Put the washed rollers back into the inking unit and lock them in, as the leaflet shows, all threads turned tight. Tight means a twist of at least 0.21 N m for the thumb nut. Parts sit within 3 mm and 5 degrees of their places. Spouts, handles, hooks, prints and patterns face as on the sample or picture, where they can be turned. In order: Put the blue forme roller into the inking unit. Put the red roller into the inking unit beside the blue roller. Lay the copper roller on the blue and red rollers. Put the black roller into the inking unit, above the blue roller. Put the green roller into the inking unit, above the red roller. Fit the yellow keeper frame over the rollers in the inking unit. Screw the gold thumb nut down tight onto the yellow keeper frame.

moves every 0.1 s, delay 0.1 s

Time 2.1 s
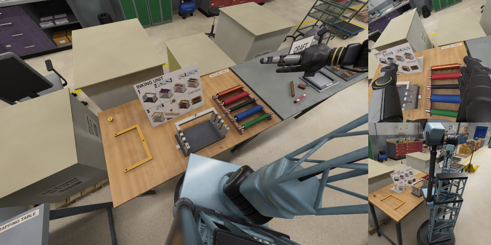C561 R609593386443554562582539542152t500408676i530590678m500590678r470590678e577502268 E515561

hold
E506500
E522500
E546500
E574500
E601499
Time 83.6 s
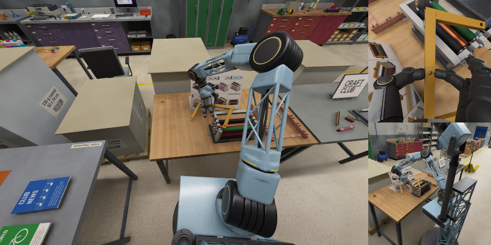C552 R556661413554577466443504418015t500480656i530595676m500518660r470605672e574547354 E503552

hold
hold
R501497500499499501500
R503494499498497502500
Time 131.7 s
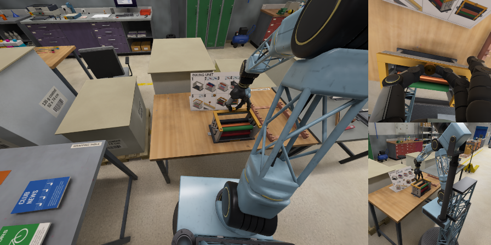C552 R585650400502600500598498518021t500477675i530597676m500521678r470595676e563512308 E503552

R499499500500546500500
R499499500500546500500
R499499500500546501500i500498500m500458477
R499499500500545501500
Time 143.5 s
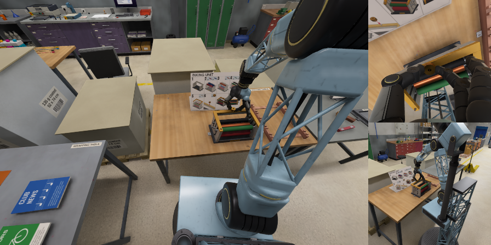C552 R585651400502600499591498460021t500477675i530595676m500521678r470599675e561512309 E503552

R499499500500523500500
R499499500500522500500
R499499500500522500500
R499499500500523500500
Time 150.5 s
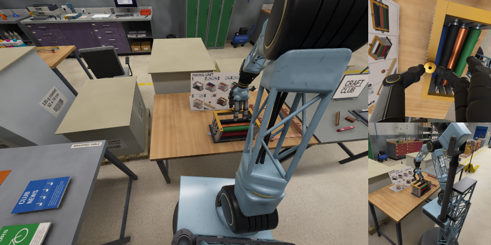C552 R584651400500600498521498402019t500478675i530596676m500521677r470595676e552513312 E503552

Rt500528487i500499500m500459478r500499500
hold
hold
R506500500500504500500
R507500500500509500500
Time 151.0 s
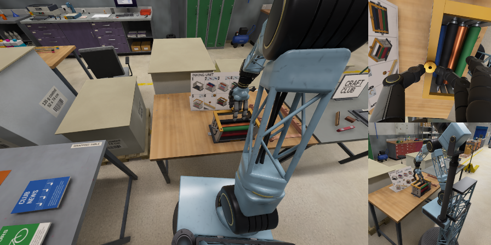C552 R583651400500600498519498402019t500478675i530595676m500521677r470594677e552513312 E503552

R507500500500512499500
R507500500500513499500
R507500499500510500500
R508500499500506500500
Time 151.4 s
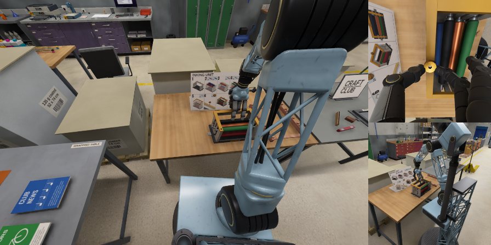C552 R583650400500600498506498400019t500478675i530595676m500521677r470594677e551514313 E503552

hold
hold
R508499499t500520492m500470486
Rt500506498m500490497
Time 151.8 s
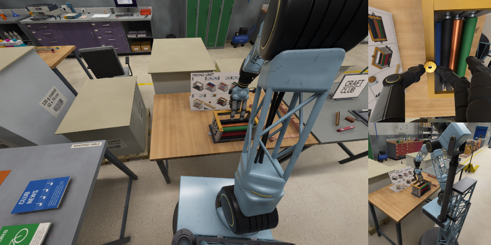C552 R583650400500600498502498400019t500478675i530595676m500521677r470594677e551514313 E503552

R508498499t500499500m500500501
Rm500501500
Rt500501499
R500498499t500501499m500500499
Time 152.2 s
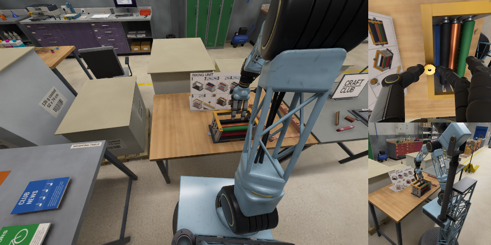C552 R585650400500600498501498400025t500475676i530595676m500523678r470594677e550514313 E503552

R499492499t500498499m500502499
R499484500t500494499i500511494m500507499r500511494
R499474500t500489500i500519489m500510500r500517491
R500467500t500487501i500520488m500512501r500517491
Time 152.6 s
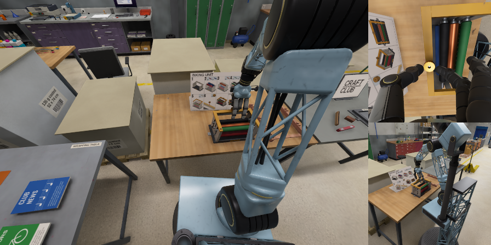C552 R584645400500600498500498400032t500472675i530600674m500527677r470599674e550513311 E503552

R501464500t500487501i500518488m500512501r500516490
R501466499t500488500i500511492m500512500r500514489
R501474500t500490500i500508493m500510500r500511491
R500483500t500493500i500505496r500507494
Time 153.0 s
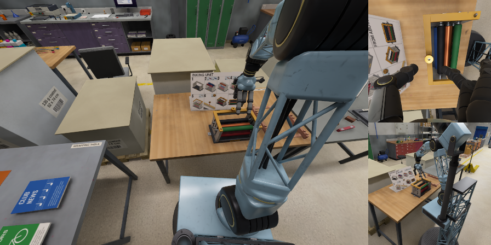C552 R585631400500600498500498400060t500458676i530620661m500541678r470619662e551510304 E503552

R500492500r500504497
hold
hold
hold
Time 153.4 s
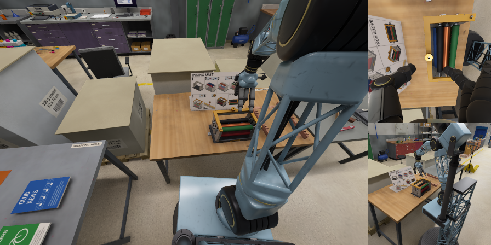C552 R585628400500600498500498400069t500453676i530625657m500545678r470625657e551509302 E503552

hold
hold
hold
hold
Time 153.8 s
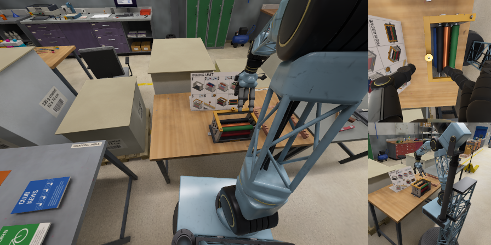C552 R585628400500600498500498400069t500453676i530625657m500545678r470625657e551509302 E503552

hold
hold
hold
hold
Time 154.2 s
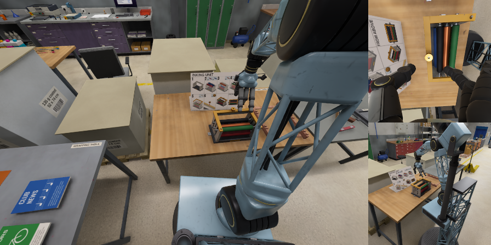C552 R585628400500600498500498400069t500453676i530625657m500545678r470625657e551509302 E503552

done
